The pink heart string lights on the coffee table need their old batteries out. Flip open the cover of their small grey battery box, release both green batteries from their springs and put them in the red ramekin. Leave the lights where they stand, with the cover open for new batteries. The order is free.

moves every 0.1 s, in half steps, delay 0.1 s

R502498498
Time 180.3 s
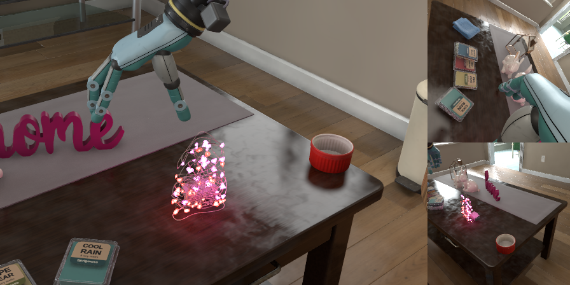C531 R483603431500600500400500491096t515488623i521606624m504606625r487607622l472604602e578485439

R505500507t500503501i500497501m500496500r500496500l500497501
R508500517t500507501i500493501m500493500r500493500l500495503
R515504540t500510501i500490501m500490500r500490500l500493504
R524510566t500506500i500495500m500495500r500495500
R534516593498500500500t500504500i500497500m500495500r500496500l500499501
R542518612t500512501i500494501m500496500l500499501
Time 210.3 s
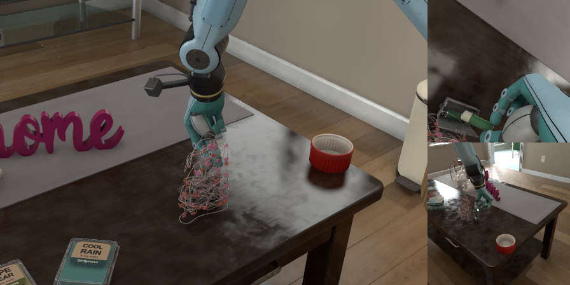C531 R512657494535588467465545582009t518517626i520538612m506544574r490540566l478539559e537515454

R616474554520496515500
R628484555522496515500
R634490556522496513500
R636492556524496513500
R637492559524496513500e479522505
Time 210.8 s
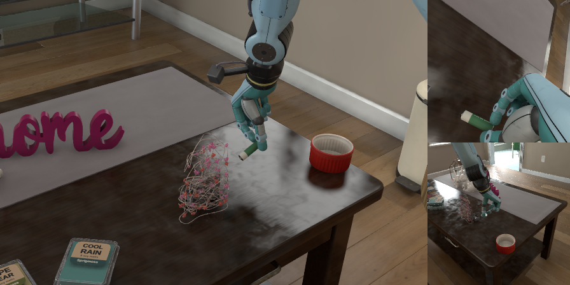C531 R536654506527595482459528587009t518517626i520538612m506544574r490540566l478539559e539511452

R636492558524496513500e485530522
R637494559524496513500e499534540
R636494558525496511500e515538556
R630494556525496511500e528538566
R618494550523496511500e535536567
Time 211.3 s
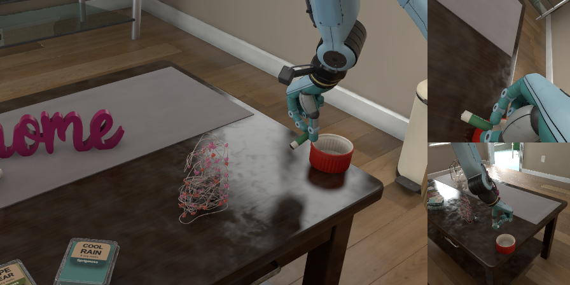C531 R563653519518598498455510589009t518517626i520538612m506544574r490540566l478539559e539517460

R596496539519496509500
R569498527513498506500
R540496515
hold
hold
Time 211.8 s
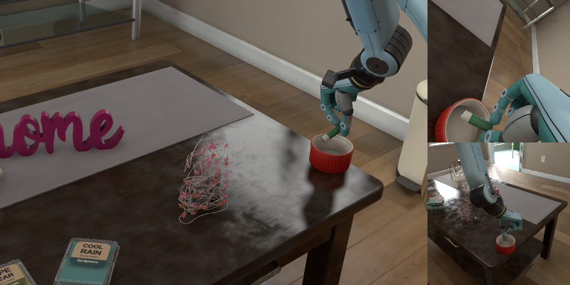C531 R576653525514599507453500588009t518517626i520538612m506544574r490540566l478539559e544521468

R504498501
hold
hold
R502510498t504513498i500499500
R502524500t505513498
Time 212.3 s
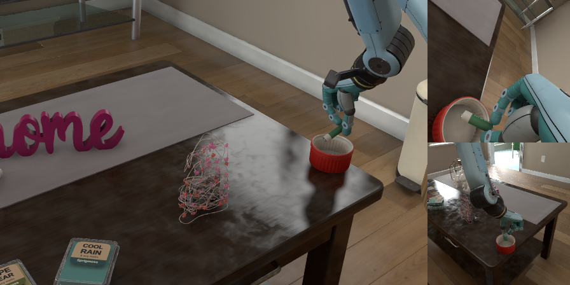C531 R576653525514599507453500588009t518517626i520539612m506544574r490540566l478539559e544522468

R502542500t506513498
R504552501t506511499i500495496
R502552498
R502544498t502510499
R500532500
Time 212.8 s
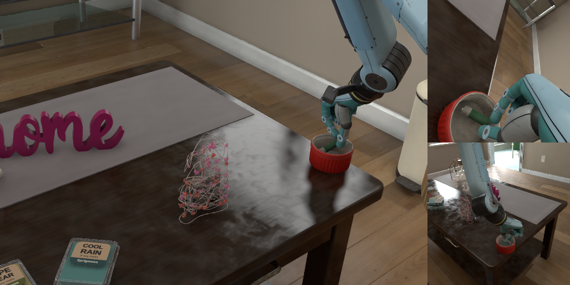C531 R576663525514599507453500588000t524528625i520537611m506544574r490540566l478539559e542531473

R502524500t498502500i500501501
R502516498
hold
hold
hold
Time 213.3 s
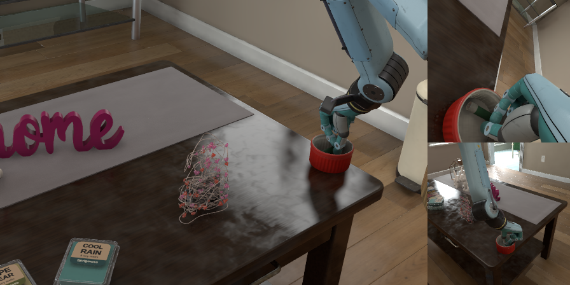C531 R576666525514599507453500588000t523528625i520538612m506544574r490540566l478539559e541535475

hold
Rt497491500i500502502
hold
Rt497491500i500502502
Ri500501502
Ri500501502
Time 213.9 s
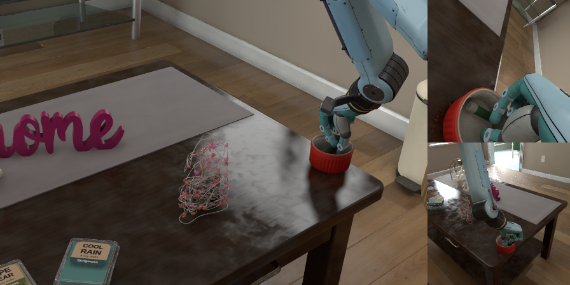C531 R576667525514599507453500588009t520518625i520541615m506544574r490540566l478539559e541535475

Ri500501502
Ri500502502
Ri500502502
Ri500503502
Ri501504502
Ri501504502
Rt500501499
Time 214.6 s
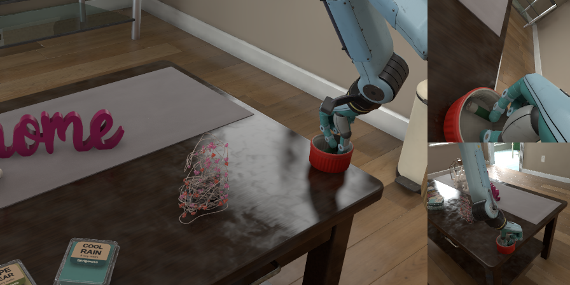C531 R576666525514599507453500588011t519518625i521545619m506544574r490540566l478539559e541535475

Ri500501500
Ri499499499
Ri499497498
Ri499495498
R502496498i500498499
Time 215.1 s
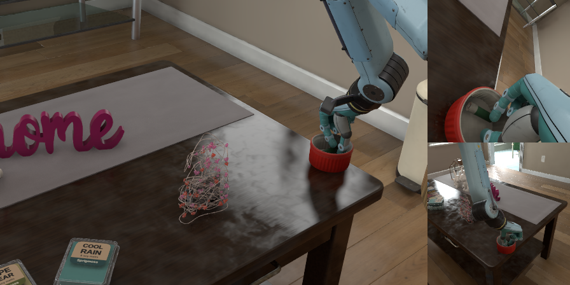C531 R576666525514599507453500588009t520519624i520542617m506544574r490540566l478539559e541535475

R502490498
R502484498i500502501
R500472500i500501501
R500462500
R500462500
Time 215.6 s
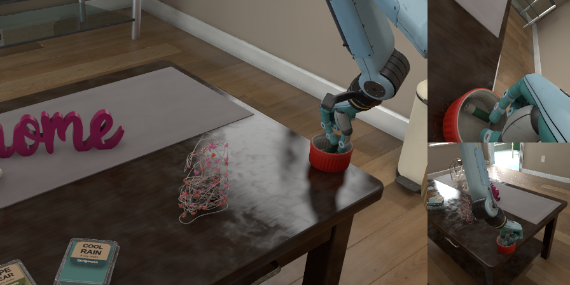C531 R576663525514599507453500588009t520519624i520543618m506544574r490540566l478539559e542531473

R502470498
R502480498
hold
hold
hold
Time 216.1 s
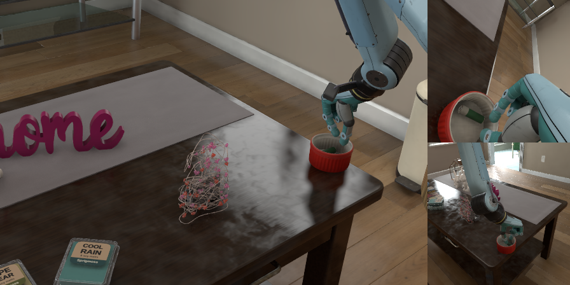C531 R577659525514599507453500588009t520519624i520543618m506544574r490540566l478539559e543527472

hold
R500484498t496488498i498532506
R496470497500498500500t495489492i495543500
R473460490496490501500i495534497
R444460480492480501500t499498494i497514493e505452464
R411472470488468502500t500503492i499500492e497456459
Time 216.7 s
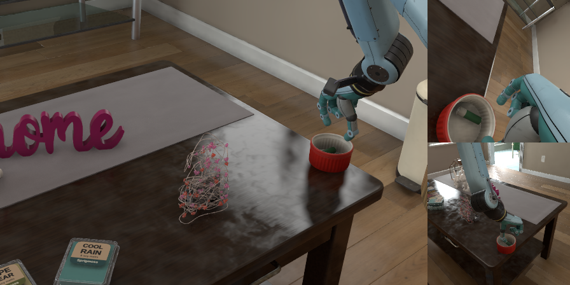C531 R574655525514599507451501587039t515509617i515582618m506544574r490540566l478539559e545522468

R390486461486460502500t500505498i500497500
R380496458484456502500t501516495i502486497m500500498r500500498l501500498
R375500457482454502500t500502498i500499500m500500501r501500500l501500500
R373502457482454502500t501507496i501494496m500500499r500500499l500500499
R373502457481454504500t501510496i502490496m500500497r500500497l500500498
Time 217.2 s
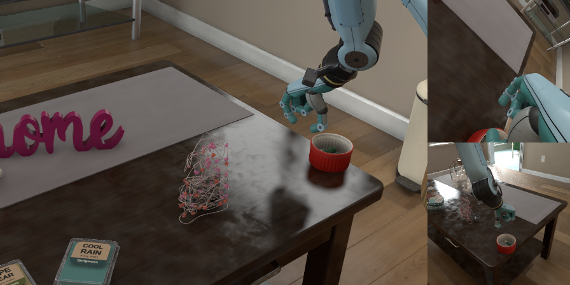C531 R552654517512599499429509570026t516519611i516575613m506543574r490540565l479539559e543516462

R371502457481454504500t501513497i502487496
R371502457481454504500t499490501i498510500m500500502r500500502l500500502e481502487
R371502457482454502500i498515501r500500502l500500502e475508489
R371502455482454502500r500500502
R373504455482456502500t500495500r500500501l500500501
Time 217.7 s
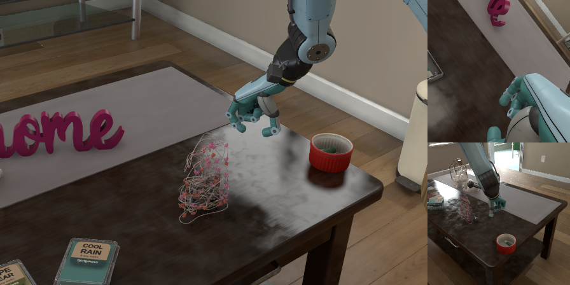C531 R526655508512599490411515542030t515516610i515578611m506543574r490540565l478539559e540516459

R375504455481454504500
R389510453483454506500
R408518451485454506500
R434530449485454510500
R458536448486454512500
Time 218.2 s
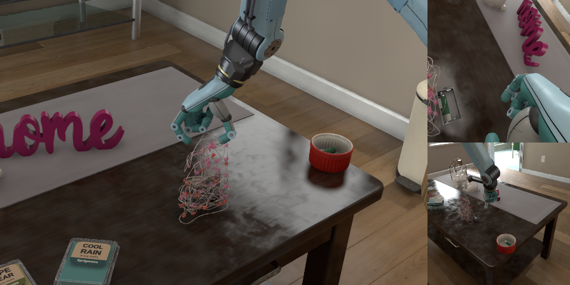C531 R503657499514598483402516510034t515513610i515580611m506544574r490540566l478539560e532523459

R480536453486460514500
R489532460488468513500
R495520475493480509500
hold
hold
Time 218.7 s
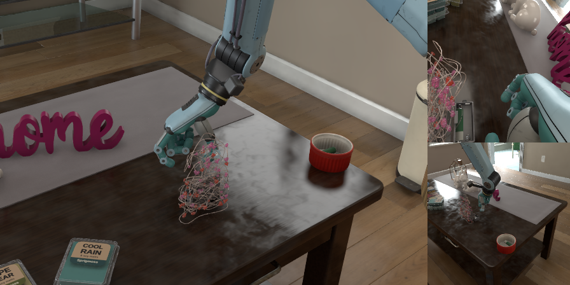C531 R499664491512597479401509486034t515513610i515580611m506544574r490540566l478539560e531530463

hold
R502498498
hold
R502498498500498500500
R505498495500490502500
R509500491499482504500
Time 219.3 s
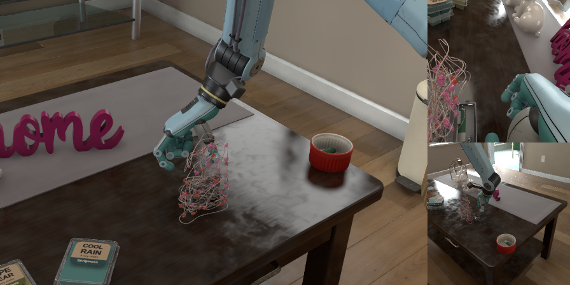C531 R499664490511597478402508484034t515513610i515580611m506544574r490540566l478539560e531530463

R514502486499470508500
R517506482499462510500
R519506480498456512500
R521506479496454512500
R521506479496452512500
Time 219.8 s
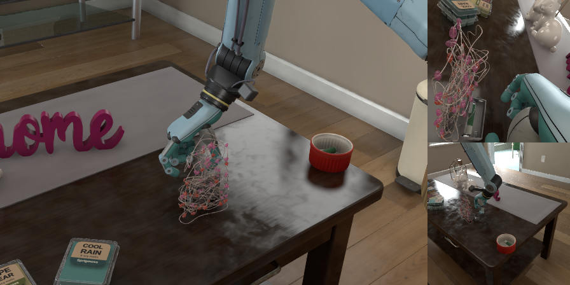C531 R502666487510597480408502460034t515513610i515580611m506544574r490540566l478539560e531533466

R521508479496452512500
R521508479496452512500
R521508479496454512500
R519510480497462510500
R517514482497472508500e502518512
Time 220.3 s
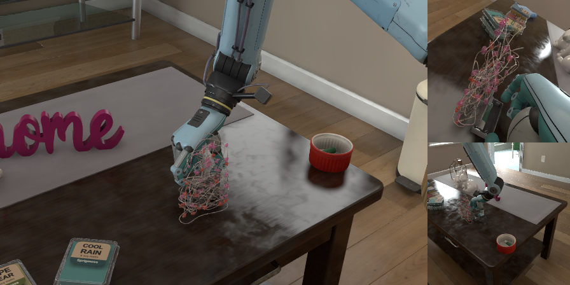C531 R506668483509598481426494433034t515513610i515580611m506544574r490540566l478539560e531538468

R512516487
R509516493500492502500
R504514497
R503512496
hold
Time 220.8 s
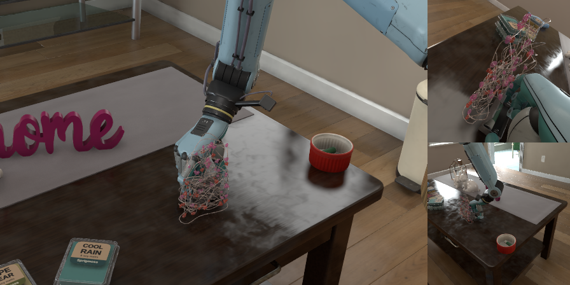C531 R507671482509598481431492428034t515513610i515580611m506544574r490540566l478539560e531541470

hold
hold
R502502498t500501498i500499498
R502504498t501505496i501496497
Ri501495498
Rt500503500i500497500
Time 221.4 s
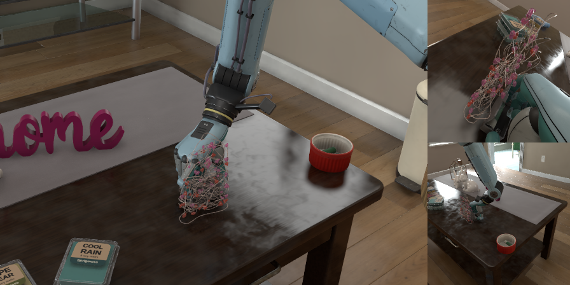C531 R507672482508598481431492428030t517516607i516579608m506544574r490540566l478539560e531541470

Rt499502501i500495500m500500498r500500499l501500499
Rr500501498l501500498
R500500500t500503500m500500497
Ri500496500r500501498l500500498
hold
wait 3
